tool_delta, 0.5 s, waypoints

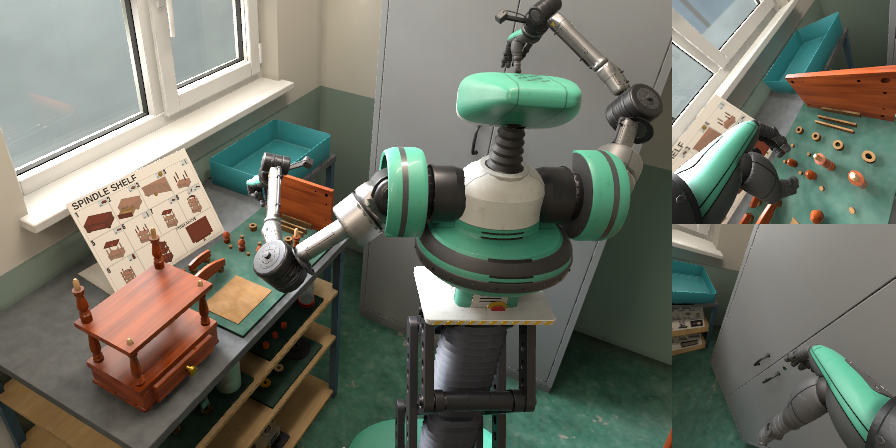R 512 541 1570, 0 100 0, -3 0 100, 96, tips 15 -12 123, 21 106 124, 4 106 125, -13 107 122, -28 104 102. L -168 908 1397, -1 100 -1, 45 0 -89, 37, tips 15 -21 124, 23 -73 126, 6 -72 125, -10 -40 66, -22 -39 60. Base. Camera 1112, 2 57 82, 100 -3 0

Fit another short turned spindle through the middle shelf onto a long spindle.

R500500500500500500500 L533484559501500503499t500500500i500501500m500500500r500500500l500500500 B500500500
